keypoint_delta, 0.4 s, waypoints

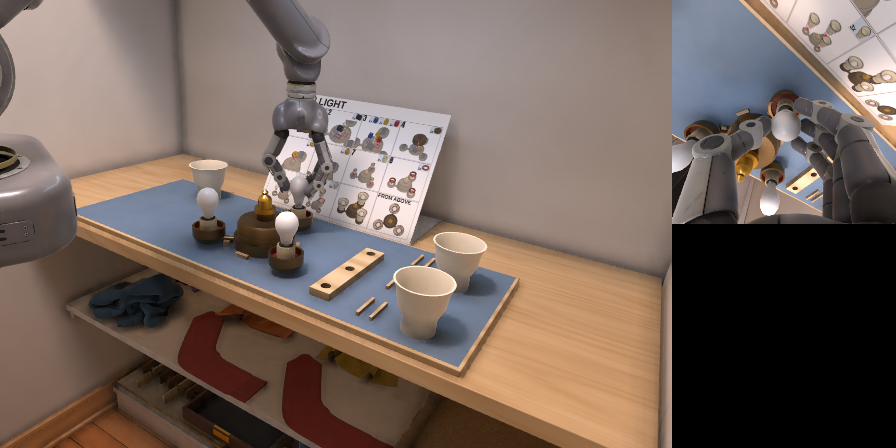R -61 318 1003, 0 100 0, 100 0 8, 36, tips 0 -28 175, 30 21 177, 0 31 179, -30 22 177. Base. Camera 440, 2 38 93, 100 -6 0

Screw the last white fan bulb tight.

R501500503529501533472500462t500508498i500500500m500489498r500500500 B500500500
